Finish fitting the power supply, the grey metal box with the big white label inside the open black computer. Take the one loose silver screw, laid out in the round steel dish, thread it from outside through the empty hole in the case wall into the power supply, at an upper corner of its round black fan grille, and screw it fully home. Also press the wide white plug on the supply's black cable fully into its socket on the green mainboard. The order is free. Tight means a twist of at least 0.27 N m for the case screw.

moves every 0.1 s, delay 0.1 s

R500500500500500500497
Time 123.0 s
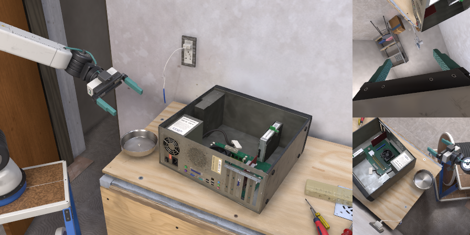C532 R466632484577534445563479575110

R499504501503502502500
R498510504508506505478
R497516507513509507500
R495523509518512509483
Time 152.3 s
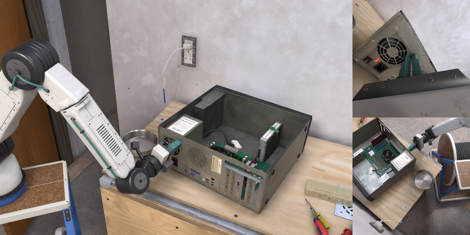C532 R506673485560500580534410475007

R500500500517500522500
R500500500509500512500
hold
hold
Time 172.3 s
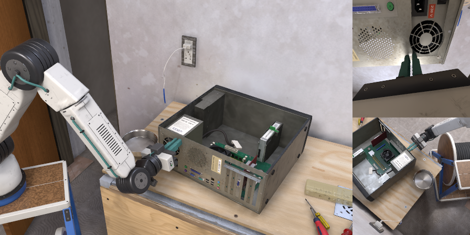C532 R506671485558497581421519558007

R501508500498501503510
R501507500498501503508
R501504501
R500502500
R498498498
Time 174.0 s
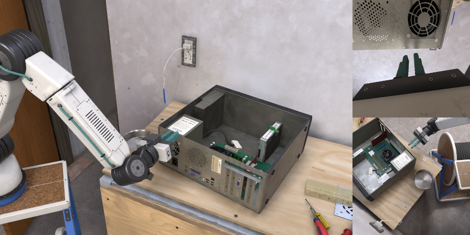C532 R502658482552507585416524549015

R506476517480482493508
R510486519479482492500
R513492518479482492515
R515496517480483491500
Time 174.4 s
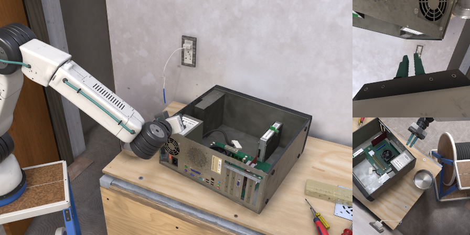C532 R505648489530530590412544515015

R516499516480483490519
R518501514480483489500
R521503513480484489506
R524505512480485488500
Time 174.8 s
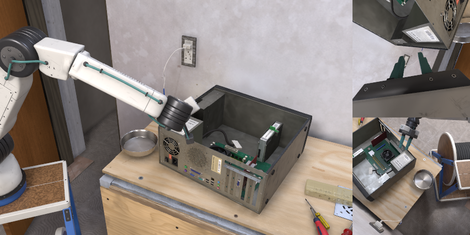C532 R512648496514554583421556477042

R525506511480484487506
R527506510481484487500
R530506511481485487505
R532506511481485486500
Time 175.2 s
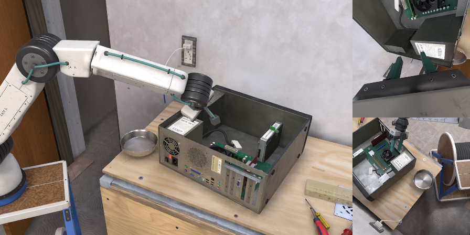C532 R524651501508575566442557442053

R534506511482485485507
R536507512482485484500
R537507513482485484504
R538508515482485484500
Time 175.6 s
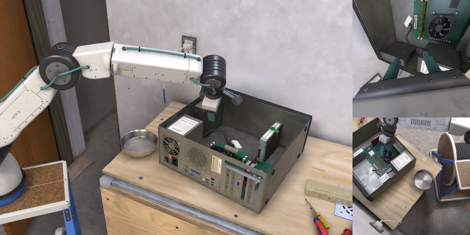C532 R539653506514588545471547417064

R538510516483485483500
R538514519483485483500
R537518521483485483500
R534529524484486483500
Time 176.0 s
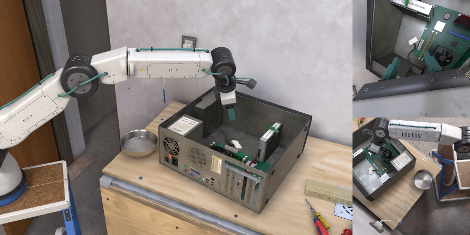C532 R556659514528592526502526404064

R529538524485487484500
R520550521488489487500
R509554516492493491500
R501549509496496495500
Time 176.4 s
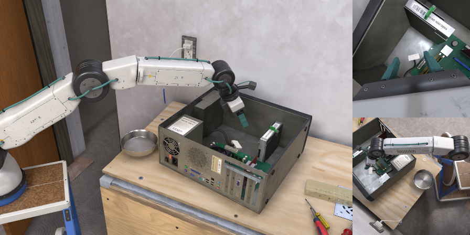C532 R567677523544589514524504403064

R497540505498498497500
R496527502
R496516501
R498507499
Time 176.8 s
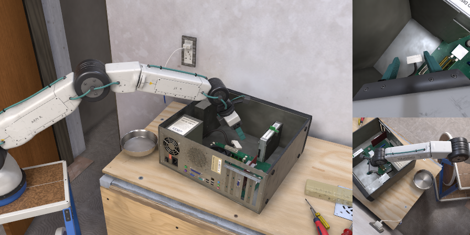C532 R566692526547587513526500404064

R499503500
hold
R500500500
hold
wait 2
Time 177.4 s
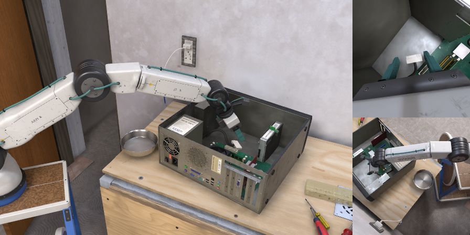C532 R566694526547587513526500404064

R499504499
R498509498500501499493
R498511498
R499510499500501499500
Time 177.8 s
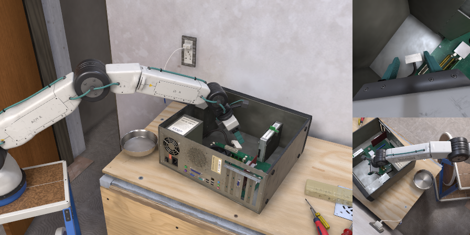C532 R566696525548587512525500403064

R499510499
R499510499
R500511499
R500512499
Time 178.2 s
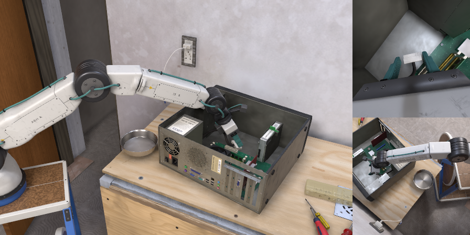C532 R565701525548587512525500403057

R499509500
R499505500
R500502500
R500501500501500500460
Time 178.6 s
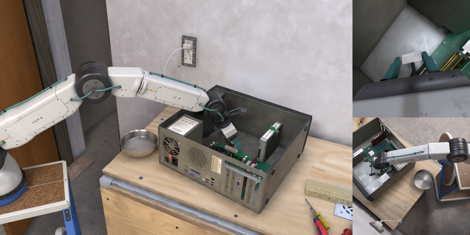C532 R565704525548587512525500403057

R500500500501500500460
R500499500500500500460
hold
R500500500500500500490
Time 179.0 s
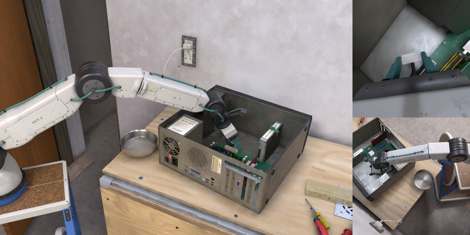C532 R565704525548587512525500403051

R500500500500500499490
R500500500500500499490
hold
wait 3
R500495499499500504500
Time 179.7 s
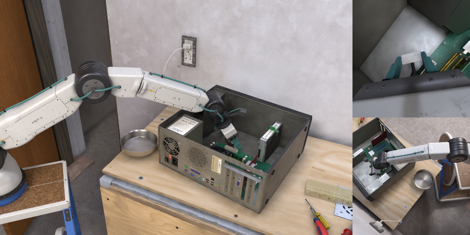C532 R565704525549586513525500403051

R501491498498500507500
R501490496497499511500
R501490493497498513500
R502492489497495510500
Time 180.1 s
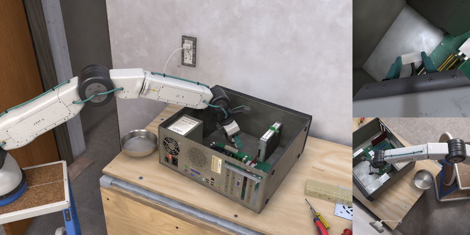C532 R566701524540591510525500403051

R502493486498492506500
R502496484500492500500
R502498483502493496500
R502499486503495492500
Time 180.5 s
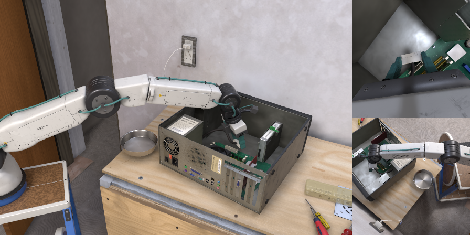C532 R567699518531594511535500406051

R502501488504497491500
R500501493503498493500
R500502496502499495500
hold
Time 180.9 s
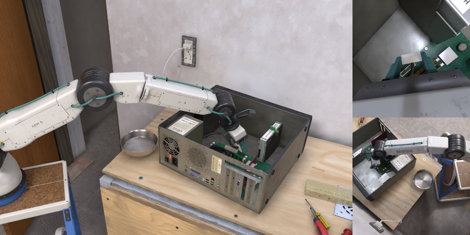C532 R567699514541590517539500408051

hold
hold
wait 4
R500501499500500500507
R500502499
